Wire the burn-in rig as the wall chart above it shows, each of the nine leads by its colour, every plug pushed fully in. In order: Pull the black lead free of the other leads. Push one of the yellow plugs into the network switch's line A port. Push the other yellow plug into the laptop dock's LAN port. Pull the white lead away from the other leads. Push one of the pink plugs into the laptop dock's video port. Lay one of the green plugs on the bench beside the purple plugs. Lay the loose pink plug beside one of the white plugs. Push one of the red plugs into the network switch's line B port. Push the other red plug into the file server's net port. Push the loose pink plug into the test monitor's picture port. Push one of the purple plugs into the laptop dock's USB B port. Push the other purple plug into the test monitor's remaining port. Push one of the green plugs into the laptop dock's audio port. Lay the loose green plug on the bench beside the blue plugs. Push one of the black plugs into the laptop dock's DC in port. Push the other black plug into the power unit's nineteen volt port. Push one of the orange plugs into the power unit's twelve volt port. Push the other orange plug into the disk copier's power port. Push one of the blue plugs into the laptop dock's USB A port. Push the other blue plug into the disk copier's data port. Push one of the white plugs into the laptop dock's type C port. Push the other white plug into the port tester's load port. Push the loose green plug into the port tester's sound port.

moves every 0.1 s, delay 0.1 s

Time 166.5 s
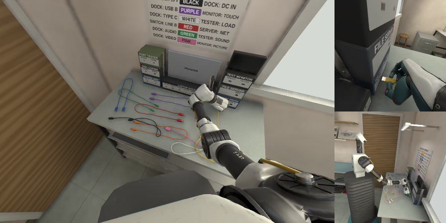C553 R587666384523588541590496457003t517533607i518558610m507545563r490543556l478542551e546616296 E487552

R502497504
hold
hold
hold
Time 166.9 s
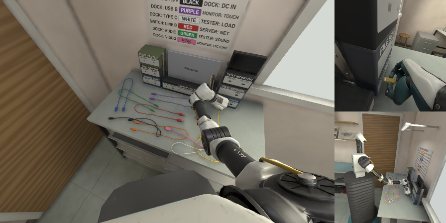C553 R588666386523588541590496457003t516533607i518558610m507545563r490543556l478542551e546614298 E487552

hold
hold
R500498502
R501498505
R501497507
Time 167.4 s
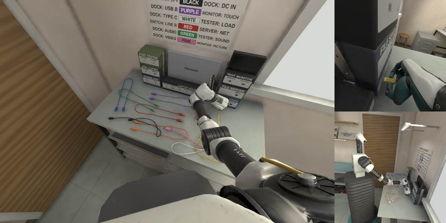C553 R588666386523588541590496457003t516534607i518558610m507545563r490543556l478542551e546614299 E487552

R502496509
R502496509
R503496510
R503497511
